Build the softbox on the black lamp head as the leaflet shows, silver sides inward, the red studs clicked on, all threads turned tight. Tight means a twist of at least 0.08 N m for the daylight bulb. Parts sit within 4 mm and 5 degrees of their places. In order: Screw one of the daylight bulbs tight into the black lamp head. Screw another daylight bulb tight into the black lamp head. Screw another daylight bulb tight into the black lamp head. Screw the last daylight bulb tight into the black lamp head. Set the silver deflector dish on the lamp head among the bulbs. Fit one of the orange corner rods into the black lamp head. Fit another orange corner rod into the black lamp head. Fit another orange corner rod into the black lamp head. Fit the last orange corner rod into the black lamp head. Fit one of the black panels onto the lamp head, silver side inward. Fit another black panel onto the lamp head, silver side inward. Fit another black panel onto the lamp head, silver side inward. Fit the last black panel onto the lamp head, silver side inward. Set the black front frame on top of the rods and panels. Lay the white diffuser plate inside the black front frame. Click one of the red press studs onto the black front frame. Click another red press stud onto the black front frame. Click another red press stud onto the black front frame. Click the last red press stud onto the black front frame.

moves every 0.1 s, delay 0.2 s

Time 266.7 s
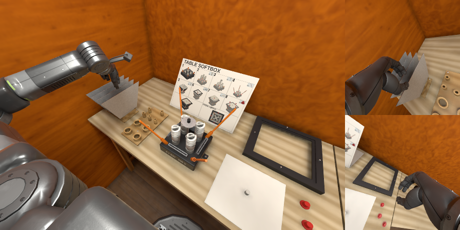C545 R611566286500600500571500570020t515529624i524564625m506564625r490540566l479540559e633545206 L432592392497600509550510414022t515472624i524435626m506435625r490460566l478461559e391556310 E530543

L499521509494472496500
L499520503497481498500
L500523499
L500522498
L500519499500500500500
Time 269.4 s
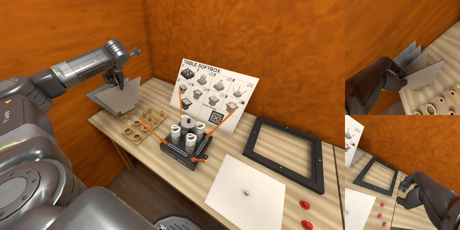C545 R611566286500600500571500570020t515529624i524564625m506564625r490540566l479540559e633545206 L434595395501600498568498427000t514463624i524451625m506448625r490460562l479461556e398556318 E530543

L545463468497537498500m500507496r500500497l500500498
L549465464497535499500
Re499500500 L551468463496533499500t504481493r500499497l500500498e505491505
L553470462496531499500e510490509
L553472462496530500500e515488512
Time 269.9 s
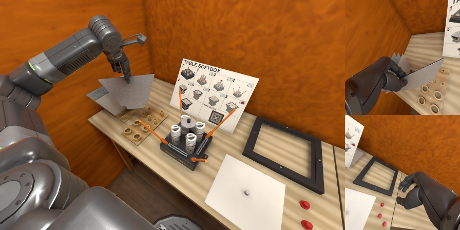C545 R611566286500600500571500570020t515529624i524564625m506564625r490540566l479540559e633545206 L457576378500600492508492401000t514463624i524452625m506449625r490460558l479460553e396553317 E530543

L554473462497529500500r500499499l500499499e520491518
L553474462497529500500e523489518
L554476462496529501500
L554477461497528501500r499499499l500499499
L555479461497528501500
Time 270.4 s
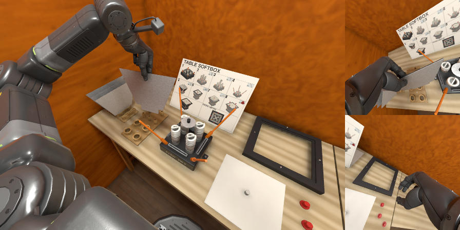C545 R611566286500600500571500570020t515529624i524564625m506564625r490540566l479540559e633545206 L481564361495599488463487408000t514463624i524451625m506449625r490459557l478459551e406547325 E530543

L556483461497528501500
L557486461497529502500e545484519
L557493461498530502500
L558499462498531502500
L558508462498533502500
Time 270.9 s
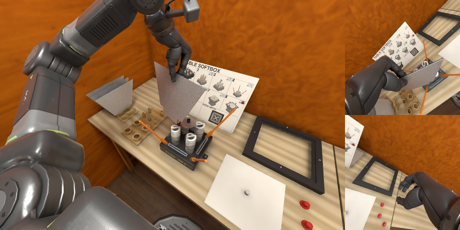C545 R611566286500600500571500570020t515529624i524564625m506564625r490540566l479540559e632545206 L511556340484598490421481442000t514463624i524451625m506449625r490458556l478458551e427540335 E530543

L557515464498533502500
L555523466498535503500
L552529469499537503500e554510505
L544532474500539503500
L533534479500540503500
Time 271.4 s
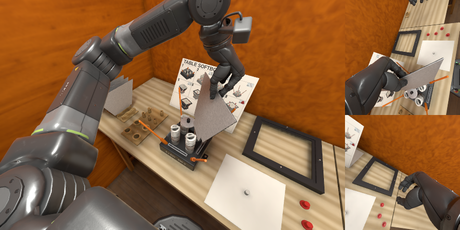C545 R611566286500600500571500570020t515529624i524564625m506564625r490540566l479540559e632545206 L539567324475597500403475498000t514463624i524451625m506449625r490458556l478458551e455542340 E530543

L520534486500539503500
L508531493501536503500
L500526499501529502500
L496519501501518501500
L495512502501508500500
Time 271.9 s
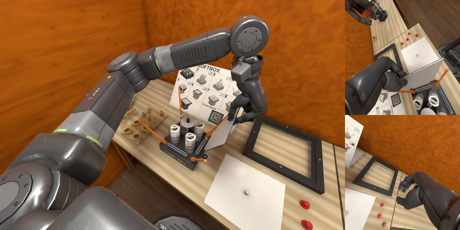C545 R611566286500600500571500570020t515529624i524564625m506564625r490540566l479540559e632545206 L547581319474595515419470550000t514463624i524451625m506449625r490458556l478458551e469552340 E530543

hold
hold
hold
hold
hold
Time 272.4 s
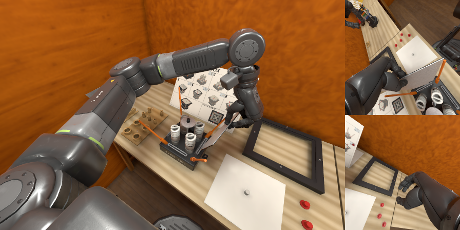C545 R611566286500600500571500570020t515529624i524564625m506564625r490540566l479540559e632545206 L546584320475595518422469555000t514463624i524451625m506449625r490458556l478458551e469554340 E530543

Lt505480493i498505498m500508496r500499500
hold
L497498499
L496498499
hold
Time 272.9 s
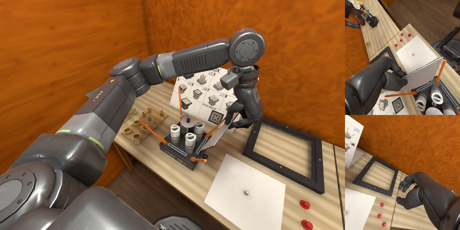C545 R611566286500600500571500570020t515529624i524564625m506564625r490540566l479540559e632545206 L546584320475595518422469555000t515462625i523451625m507449625r490457556l478458551e469554340 E530543

hold
hold
L498504500501497500500
L496509500503495499500
L495512501504494499500
L495512501503495500500
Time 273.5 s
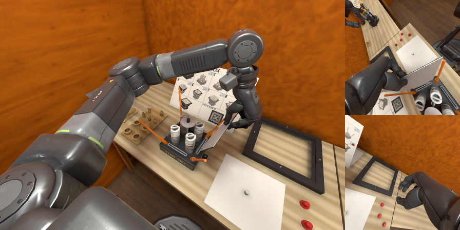C545 R611566286500600500571500570020t515529624i524564625m506564625r490540566l479540559e632545206 L545587320475595519420468551000t515462625i523451625m507449625r490457556l478458551e467555341 E530543

L495511502
L496510502
L496510502
L496510501
L495510501
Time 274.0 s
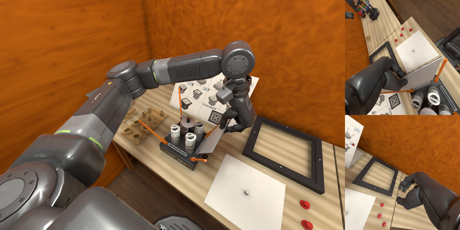C545 R611566286500600500571500570020t515529624i524564625m506564625r490540566l479540559e632545206 L543593321473594520418467547000t515462625i523451625m507449625r490457556l478458551e465557341 E530543

L495510502e492503501
L494512503
L494513503
L495511502
L496508502t504480492i499505498m498509495
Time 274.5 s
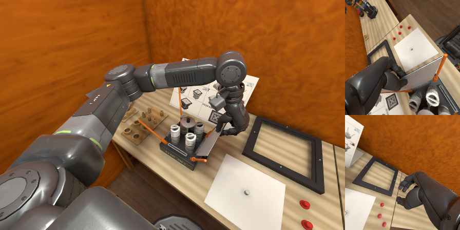C545 R611566286500600500571500570020t515529624i524564625m506564625r490540566l479540559e632545206 L541599323473594520418467548000t515462625i523450625m507449625r490457556l478458551e462560341 E530543

hold
L498501500
hold
hold
L498502500t503485495i499503499m500506497
Lt501495499i500501500m500502499
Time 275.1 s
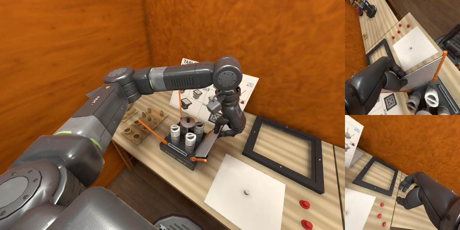C545 R611566286500600500571500570020t515529624i524564625m506564625r490540566l479540559e632545206 L541600323474594520418467548000t515462624i524450625m506449625r490457556l478458551e461561341 E530543

Lt500501500i500499500m500499500
L497502501t500501500
Lt500502500i500498501m500498500
Lt500501499i500495501m500497500
Lt501504499i500490501m500493500r500501501l500501501
Lt501509499i501483500m500490500r500502504
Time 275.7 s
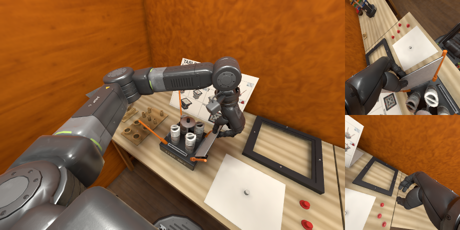C545 R611566286500600500571500570020t515529624i524564625m506564625r490540566l479540559e632545206 L541601323473594520418467547003t515466625i523450626m506447625r490457556l478458551e461562341 E530543

Lt500507500i500485500r500501504l501502505
Lt500502500i500492499m500494500r500501507l501501504
Ll501501506
L500494498t500499500m500498500r500501505
L503485496i501500500r500500502l500501504
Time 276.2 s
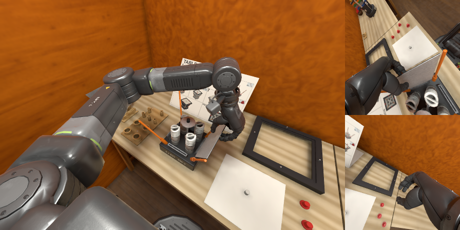C545 R611566286500600500571500570020t515529624i524564625m506564625r490540566l479540559e632545206 L541601323473594520418467548021t515472624i523435625m506436625r490459564l479460557e461562341 E530543

L505478495500498499500r500500502l500500502
L506475495500494499500l500500501
L501476499500484498500
L494476503499470497500
L479478512498458496500
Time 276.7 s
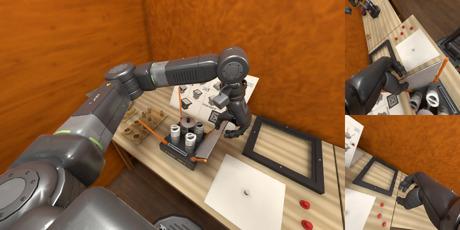C545 R611566286500600500571500570020t515529624i524564625m506564625r490540566l479540559e632545206 L542591322472595516412469535022t515472624i524435625m506435625r490460566l479461559e463557341 E530543

L462478522499452495500e449486501
L448481530500453495500
L441484533500458495500
L439488534500464496500
L440491535501468497500
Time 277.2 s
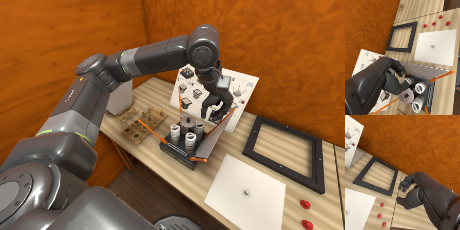C545 R611566286500600500571500570020t515529624i524564625m506564625r490540566l479540559e632545206 L524582332476597496408476470022t515472624i524435625m506435625r490460566l479461559e439551340 E530543

L441493536502470498500
L441495537502472498500e448499476
L441497538502473498500
L441500539502474498500
L443503539502475499500
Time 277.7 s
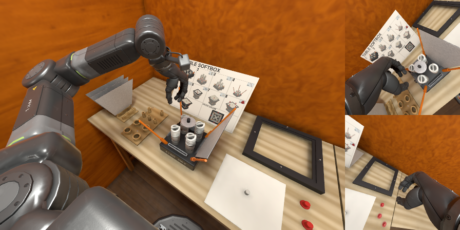C545 R611566286500600500571500570020t515529624i524564625m506564625r490540566l479540559e632545206 L495579350486598488434482427022t515472624i524435625m506435625r490460566l479461559e411552329 E530543

L444504540502476499500
L444506540502476499500
L444507540503475499500
L444508540503474500500
L445509540504474500500
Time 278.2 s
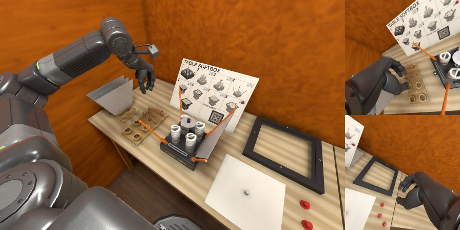C545 R611566286500600500571500570020t515529624i524564625m506564625r490540566l479540559e633545206 L467582370495599487471486405022t515472624i524435625m506435625r490460566l479461559e396555317 E530543

L445511540504474500500
L445512539504473500500
L446514538504470500500
L448517538504465501500
L454519534504460502500e509502511
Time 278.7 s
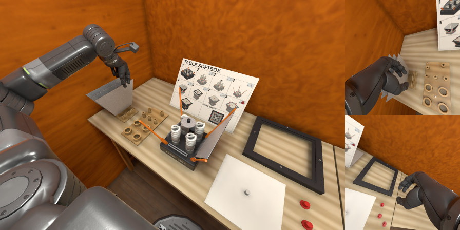C545 R611566286500600500571500570020t515529624i524564625m506564625r490540566l479540559e633545206 L437589392501600492523492403022t515472624i524435625m506435625r490460566l479461559e392556312 E530543

L463521528505457502500e515501517
L476519519505459503500
L488518510504465503500
L497518504503476503500
L501522501502488502500
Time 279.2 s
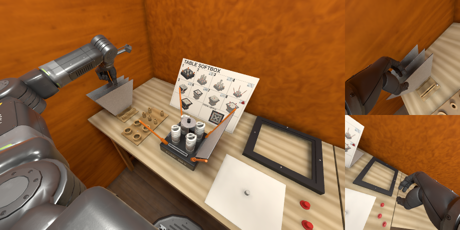C545 R611566286500600500571500570020t515529624i524564625m506564625r490540566l479540559e633545206 L422599403501600499578499437022t515472624i524435625m506435625r490460566l479461559e398558319 E530543

L501522499
L501520498500500500500
L501513499
L501506499
Lm500499501
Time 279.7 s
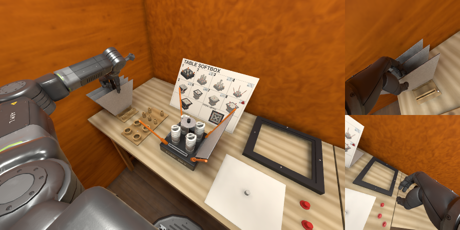C545 R611566286500600500571500570020t515529624i524564625m506564625r490540566l479540559e633545206 L422608403500600500581500442022t515472624i524435625m506436625r490460566l479461559e400560321 E530543

Lm501498501
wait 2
Lt500496500i500505500m500504500
hold
Lt500496500i500506500m500505500
Lt500496500i500506500m500505500
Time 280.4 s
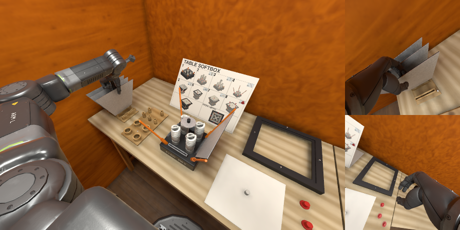C545 R611566286500600500571500570020t515529624i524564625m506564625r490540566l479540559e633545206 L422609403500600500581500442016t515469624i524438626m506438625r490460566l479461559e400560321 E530543

Lt500496500i500506500m500505500
Lt500496500i500506500m500505500
Lt500496500i499506500m500505500
Lt500496500m500505500
Lt500496500m500504500
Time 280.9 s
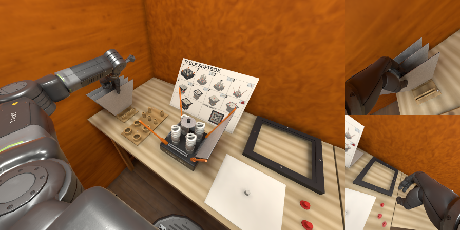C545 R611566286500600500571500570020t515529624i524564625m506564625r490540566l479540559e633545206 L422609403500600500581500442003t515464624i524447626m507445625r490460566l479461559e400560321 E530543

Lt500497499i499504499m500501499
Lt501490496i499506497m499503497r500500498l500500498
Lt502484494i498509496m499506496r500500497l501500497
L501494499t502483493
L501485499i497509496m500507497r500500497l501499497
L501474499t501484494r500500497
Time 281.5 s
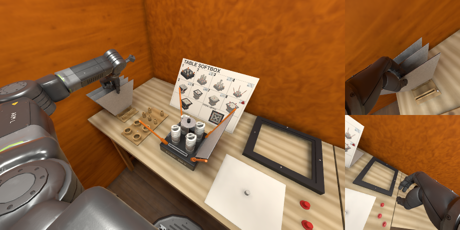C545 R611566286500600500571500570020t515529624i524564625m506564625r490540566l479540559e633545206 L422609403500600500581500442000t515462624i524449626m506448624r490460564l479461557e400560320 E530543

L501465499l500500498
L506457496499500499500r500500497l500500498
L515449492498500497500
L526448486496500495500r500499497l500499498e511485510
L537451480495500493500
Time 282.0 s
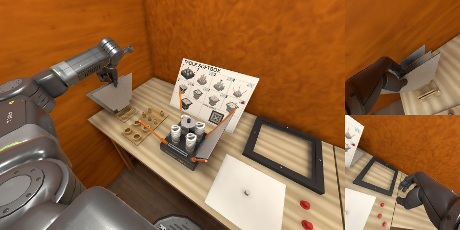C545 R611566286500600500571500570020t515529624i524564625m506564625r490540566l479540559e633545206 L423594402501600499581499442000t515462624i523449625m507448625r490460560l479460554e402557322 E530543

L544458476494500493500
Re499500500 L549467473494500493500r500499498l500499498e516482510
L552475470495500493500e514471506
L553482468495500493500e512465503
L554488465495500494500i499509497r499499499e513470503
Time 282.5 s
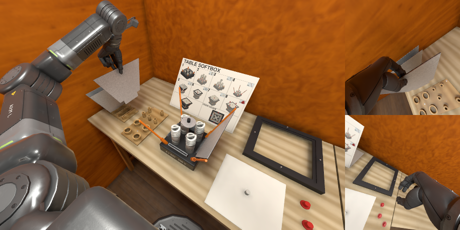C545 R611566286500600500571500570020t515529624i524564625m506564625r490540566l479540559e633545206 L446572390513599490580484443000t515462624i523449625m507448625r490458557l478458551e408547326 E530543

L555496463495500494500e515479505
L554504463496500494500e515483505
L552514464496500495500e515483504
L545522467497500496500e514481502
L535529474498500497500e512489503
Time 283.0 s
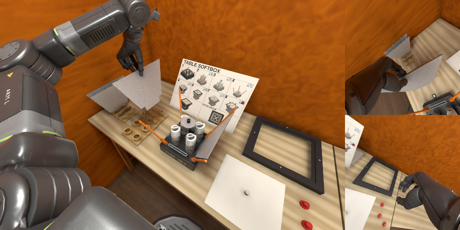C545 R611566286500600500571500570020t515529624i524564625m506564625r490540566l479540559e632545206 L471571374522596485578473444000t515462624i525450626m507448625r490458556l478458551e415536329 E530543

L523529482e508499504
L512524490e505504504
L505515495
L501507498
hold
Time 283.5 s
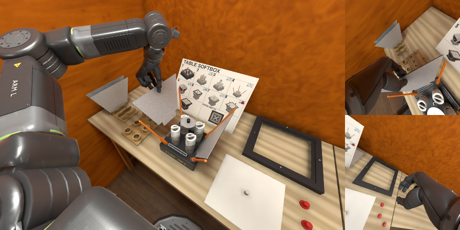C545 R611566286500600500571500570020t515529624i524564625m506564625r490540566l479540559e632545206 L484583364524595483578470444000t515462624i525450626m507448625r490458556l478458551e419534330 E530543

Lt503484494i497507497m498507496r500499500
hold
hold
hold
hold
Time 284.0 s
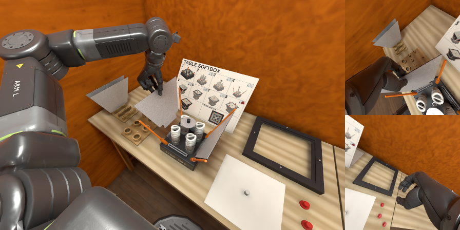C545 R611566286500600500571500570020t515529624i524564625m506564625r490540566l479540559e632545206 L484585364525595482577470444000t515462624i524449626m506448625r490457556l478458551e419534330 E530543

L501499499
hold
hold
hold
L501504498500499500500
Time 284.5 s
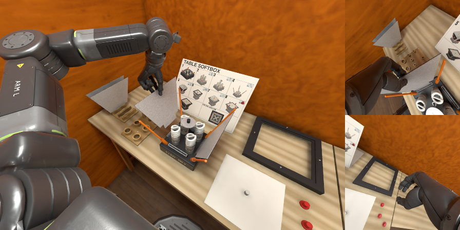C545 R611566286500600500571500570020t515529624i524564625m506564625r490540566l479540559e632545206 L485585364525595482577470444000t515462624i524449626m506448624r490457556l478458551e419534330 E530543

L503509496500498501500
L503512496500497501500
L503511496
L503511496
L503510496
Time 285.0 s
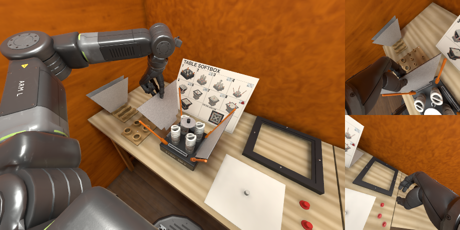C545 R611566286500600500571500570020t515529624i524564625m506564625r490540566l479540559e632545206 L486589363524595483579470447000t515462624i524449626m506448624r490457556l478458551e420536331 E530543

L503509497t502484494i497509496m500506497
L503509497
L503510497
L503510497
L504512497
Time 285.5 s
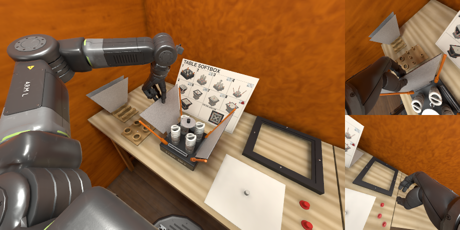C545 R611566286500600500571500570020t515529624i524564625m506564625r490540566l479540559e632545206 L488595362524595483579470447000t515462624i523449625m506448625r490457556l478458551e421537332 E530543

L504513496
L505516495500500500500
L504511498
L502504499
hold
